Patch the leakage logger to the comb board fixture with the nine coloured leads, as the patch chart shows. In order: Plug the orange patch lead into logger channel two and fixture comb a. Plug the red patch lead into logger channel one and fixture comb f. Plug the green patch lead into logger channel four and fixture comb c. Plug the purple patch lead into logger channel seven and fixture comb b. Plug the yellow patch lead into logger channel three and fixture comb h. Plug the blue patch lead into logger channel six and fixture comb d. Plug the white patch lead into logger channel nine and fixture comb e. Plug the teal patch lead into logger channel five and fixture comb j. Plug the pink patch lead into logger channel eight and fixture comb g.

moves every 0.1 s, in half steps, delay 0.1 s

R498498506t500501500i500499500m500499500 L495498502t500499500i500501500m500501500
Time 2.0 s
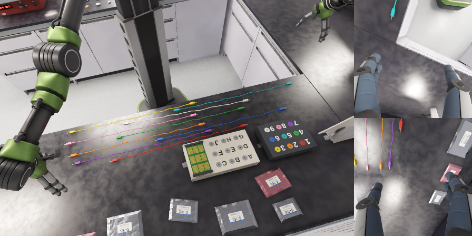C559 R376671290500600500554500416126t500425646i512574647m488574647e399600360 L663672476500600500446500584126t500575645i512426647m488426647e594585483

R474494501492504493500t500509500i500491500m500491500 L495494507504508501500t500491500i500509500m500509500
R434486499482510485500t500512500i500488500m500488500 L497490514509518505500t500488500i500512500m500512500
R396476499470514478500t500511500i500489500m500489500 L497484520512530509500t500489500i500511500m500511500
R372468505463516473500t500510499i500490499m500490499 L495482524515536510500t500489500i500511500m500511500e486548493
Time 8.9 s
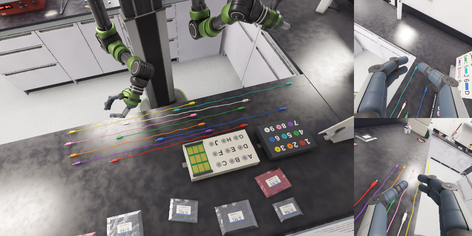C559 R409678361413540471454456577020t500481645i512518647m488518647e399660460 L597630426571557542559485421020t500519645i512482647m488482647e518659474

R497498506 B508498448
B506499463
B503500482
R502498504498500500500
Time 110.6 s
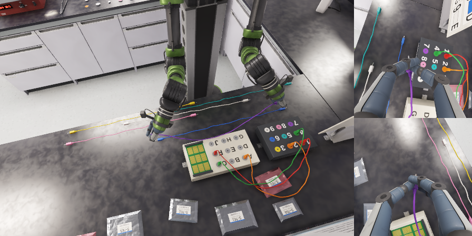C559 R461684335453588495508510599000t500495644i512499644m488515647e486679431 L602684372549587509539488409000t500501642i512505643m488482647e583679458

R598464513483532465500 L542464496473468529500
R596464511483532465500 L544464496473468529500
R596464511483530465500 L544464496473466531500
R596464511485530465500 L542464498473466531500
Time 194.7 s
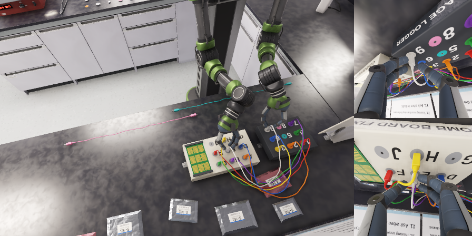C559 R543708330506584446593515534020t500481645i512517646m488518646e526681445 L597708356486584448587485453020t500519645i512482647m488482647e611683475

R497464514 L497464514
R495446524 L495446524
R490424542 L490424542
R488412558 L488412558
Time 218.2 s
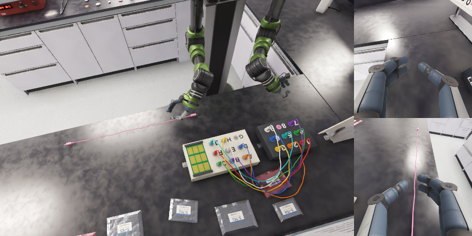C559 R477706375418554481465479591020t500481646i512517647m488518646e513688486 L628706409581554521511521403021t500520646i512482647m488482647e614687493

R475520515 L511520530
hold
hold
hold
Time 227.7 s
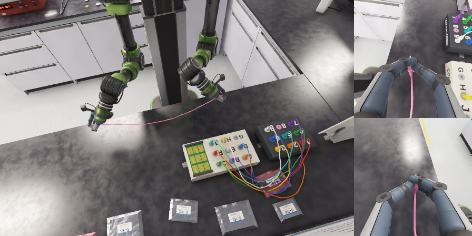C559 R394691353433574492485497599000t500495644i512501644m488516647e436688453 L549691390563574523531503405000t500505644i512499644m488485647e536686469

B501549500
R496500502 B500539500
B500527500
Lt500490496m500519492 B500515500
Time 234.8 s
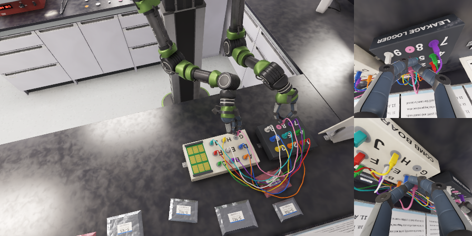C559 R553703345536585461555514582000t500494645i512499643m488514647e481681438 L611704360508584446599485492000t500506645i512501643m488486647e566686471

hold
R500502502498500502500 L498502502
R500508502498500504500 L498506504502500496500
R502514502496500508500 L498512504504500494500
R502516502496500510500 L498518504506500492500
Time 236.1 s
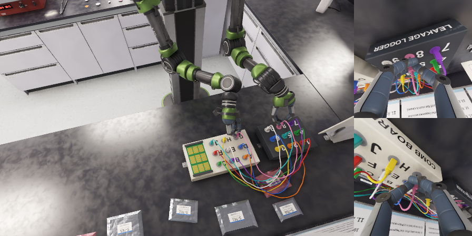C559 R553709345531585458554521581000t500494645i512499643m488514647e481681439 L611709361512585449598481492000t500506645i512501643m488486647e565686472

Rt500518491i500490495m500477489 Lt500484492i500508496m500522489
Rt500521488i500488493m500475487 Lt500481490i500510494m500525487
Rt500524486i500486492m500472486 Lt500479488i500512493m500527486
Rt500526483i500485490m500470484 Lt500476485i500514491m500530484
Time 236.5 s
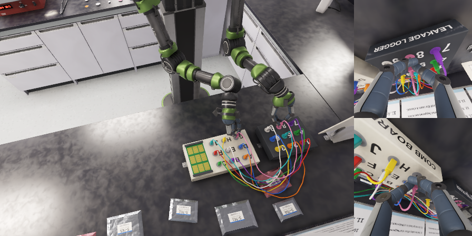C559 R553709345531585458554521582000t500495644i512498643m488514646e481681439 L611710361512585449598481492000t500506644i512502643m488486647e565686472

R500504502t500527482i500484489m500469483 L498504500t500473483i500516490m500532482
R500508500 L500506500
R500512500500500498500t500526483i500485490 L500512500500500502500t500474484
R498516498500500496500 L500518500498500504500
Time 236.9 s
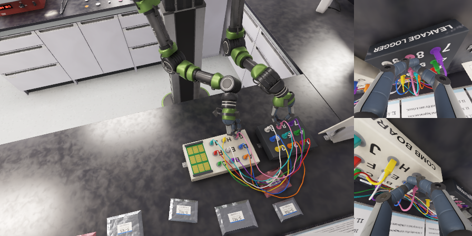C559 R554710345531585458554521582000t500496644i512496642m488515646e481681439 L611710361512585449598481492000t500505644i512504642m488486647e565686472

R498520498 L500520500
R498526498502500496500 L500524500498500506500
R498528498502500496500 L500526500498500506500
R498528496 L500528498
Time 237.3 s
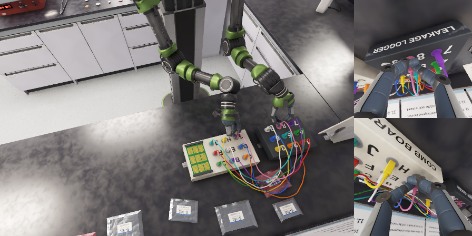C559 R554711345533585458554520582000t500496643i512496642m488515646e481681439 L611711361511584447598482492000t500505644i512504642m488486646e566686472

R498522498 L500524498
hold
R500522498 L500520498502500502500
Rt500528480m500471486
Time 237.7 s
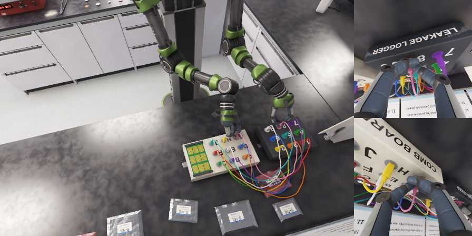C559 R553712345535584458555518582000t500496643i512496642m488515646e480681439 L611712361509583446598484492000t500505643i512504642m488486646e566686473

Lt500472480m500529486
hold
R500520498
R500514500 L498512500
R500508500502500502500 L498506500
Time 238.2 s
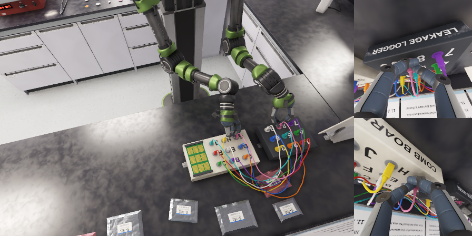C559 R553712345535584458555518582000t500497642i512496642m488515646e480681439 L611712361509583445599485492000t500504643i512504642m488485647e566686473

R500502500 L498500502
R498496502 L496494502
R498494502 L496494502
L496494502
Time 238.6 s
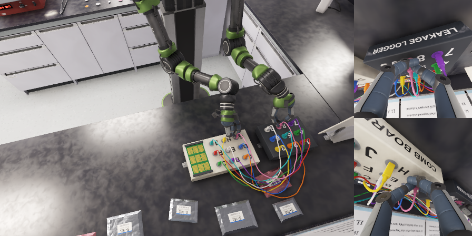C559 R553712345534584459555518582000t500497642i512496642m488516647e480681439 L611712361508584446599485492000t500504643i512504642m488485647e566686473

Lt500473482m500531484
Lt500475484i500513492m500529485
Lm500530485
Lt500473482i500514491m500531484
R498498502t500514492i500492495m500484494 Lt500485492i500507496m500517494
R498500502t500499500i500499500m500499500 L498498502t500500499i500501500m500501500
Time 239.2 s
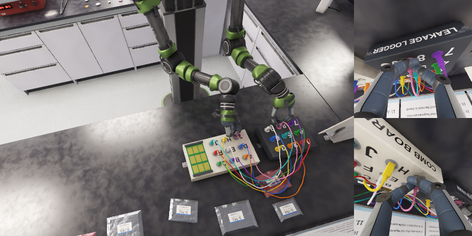C559 R553712345534585459555518582000t500497643i512497642m488516647e480681439 L611712361508584447599485492000t500504643i512503642m488485647e566686473

Rt500499500i500501500m500501500 Lt500501500i500499500m500499500
Rt500498500i500502500m500503500 Lt500502500i500498500m500498500
R498502500t500498499i500503499m500504499 Lt500502499i500497499m500496499
Rt500492500i500513501m500507499 Lt500508500i500487501m500493499
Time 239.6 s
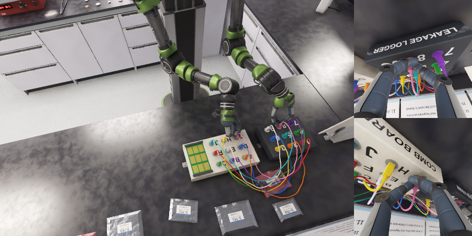C559 R553712345534584459555518582000t500494643i512499643m488519647e480681439 L611712361509584447599485492000t500507643i512501642m488482648e566686473

R500496502t500490502i500516503 L498496502t500510501i500484503
R500490504502498498500t500490502i500516504m500503500 L496488500t500510502i500484504m500498499
R502484504502498496500t500493502i500510503m500498500 L494482500t500506502i500490503m500502500
R502482504502498494500m500495500 L494478500i500494502m500505500
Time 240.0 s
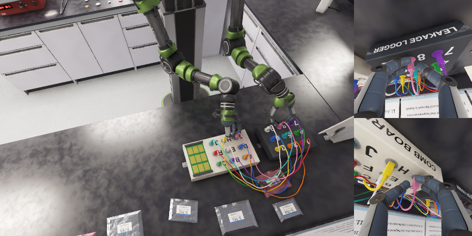C559 R554711345535585459554517582019t500483645i512515646m488524646e480681439 L611711360509584447599485492019t500517645i512485645m488478646e566686473

R500482504i500503501m500495500 L494482500500500502500t500502501m500504500
R500488504502500496500m500496500 L496486500
Rt500499500
hold
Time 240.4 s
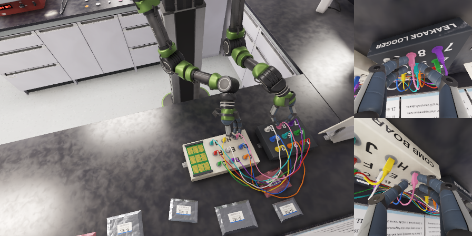C559 R554709345537584460554515583019t500481645i512517646m488519646e480681439 L611708360508584447599486492020t500519646i512483646m488482647e566686472

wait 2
R496492502 L498492504
R496484506 L498484506
R495468512 L495468512
R495452520 L493452520
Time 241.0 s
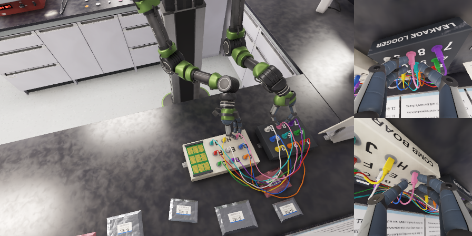C559 R554708346537584461555515583020t500481645i512517647m488518646e480681439 L611708360508584447599486492020t500519646i512483646m488482647e566686472

R492432534 L490434534
R488420547 L488420547
R485414561 L485414561
R483418565 L483418565
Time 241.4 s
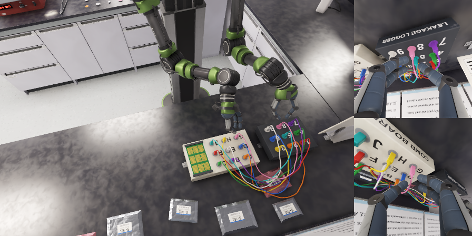C559 R553697351537584461555515582020t500481645i512517647m488518646e479682441 L609697366508584446599486492020t500519646i512483646m488482647e565686474

R485434557 L485436557
R488454543 L488454543
R493476526 L493474526
R495488512
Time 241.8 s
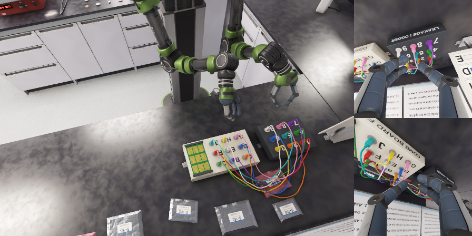C559 R551687359537584460555515582020t500481645i512517647m488518646e479683443 L607687374508584446599486492020t500519646i512483646m488482647e565687476

L498494506
hold
hold
hold
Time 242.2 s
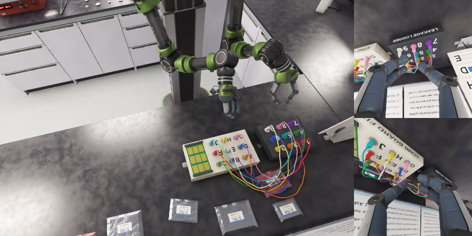C559 R550686360537584461555515583020t500481645i512517647m488518646e479683443 L607686375508584447599486492020t500519646i512483646m488482647e565687477

hold
R493494512 L499496512
R485490521 L501490524
R472482543 L504482548
R461474560 L507474570
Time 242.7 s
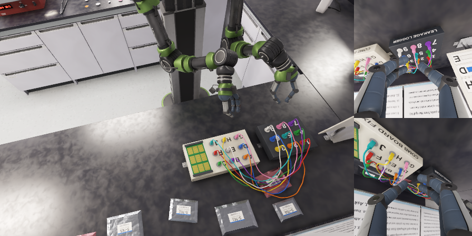C559 R549685363537584461554515583020t500481645i512517647m488518646e478683445 L607685378508584447599486492020t500519646i512483646m488482647e564687479

R448468580 L510468593
R442464587 L509464605
R442464589 L511462605
R444466581 L509466597
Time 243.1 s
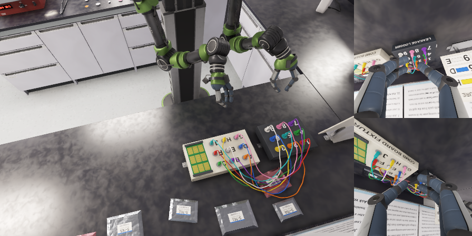C559 R541680374537584460555515582020t500481645i512517647m488518646e473685450 L609680391508584446599486492020t500519646i512483646m488482647e562688485

R457474564 L506472576
R468482544 L503482554
R483490527 L502488532
hold
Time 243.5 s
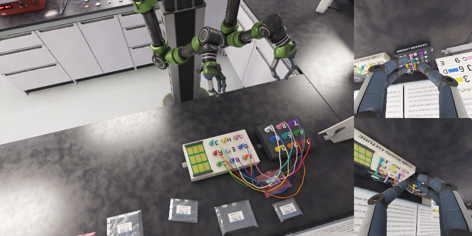C559 R535676384537584460555515583020t500481645i512517647m488518646e467687455 L610676403508584446599486492020t500519646i512483646m488482647e560688493

hold
hold
R498498502
hold
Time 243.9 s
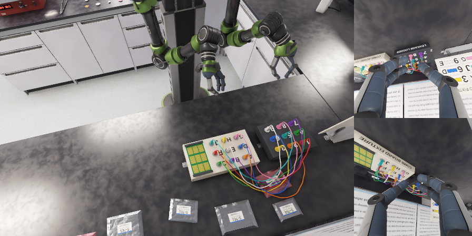C559 R534676385537584461554515583020t500481645i512517647m488518646e466687455 L610676404508584447599486492020t500519646i512483646m488482647e559688493

hold
hold
hold
hold
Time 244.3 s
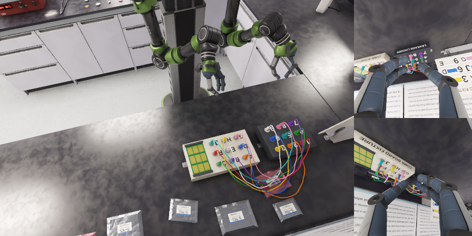C559 R534676385537584461554515583020t500481645i512517647m488518646e466687455 L610676404508584447599486492020t500519646i512483646m488482647e559688493

hold
hold
hold
hold
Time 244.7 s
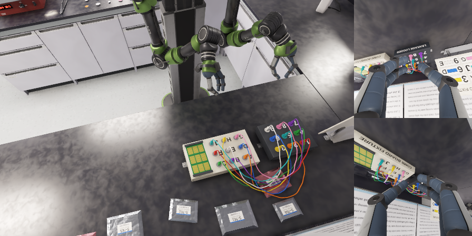C559 R534676385537584461554515583020t500481645i512517647m488518646e466687455 L610676404508584447599486492020t500519646i512483646m488482647e559688493

done
